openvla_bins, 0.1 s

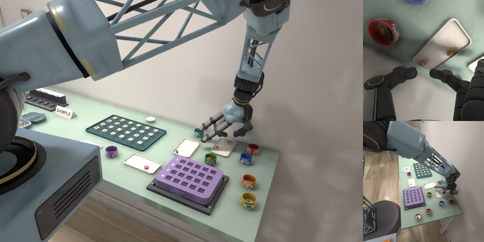R 206 62 1061, -10 75 65, -98 3 -19, 26, tips 0 -26 158, 30 123 159, 0 23 160, -30 124 157. Camera 552, 6 -90 -44

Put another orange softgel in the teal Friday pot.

128 128 128 128 128 128 44 128 128 128 128 127 129 128 128 128 128 128 128
